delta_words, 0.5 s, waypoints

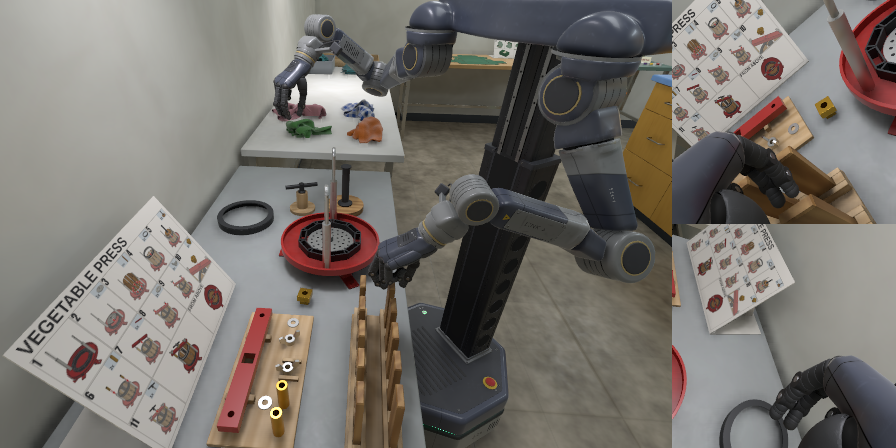R -118 305 1034, 0 100 0, -75 0 -66, 27, tips 15 26 125, 24 68 126, 6 68 125, -10 41 66, -21 39 60. L 125 506 553, 1 100 0, 100 -1 -8, 23, tips 15 -28 124, 24 -66 125, 7 -66 125, -10 -40 66, -21 -39 59. Base. Camera 666, 1 55 83, 100 -1 0

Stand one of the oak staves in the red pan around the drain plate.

R right 0 open 1t500500500m500500500r500500500l501500499 L left 1 down 21 cw 1 tipleft 1 close 14t500492500i500508500m500509500r500500500l501500501 B500500500
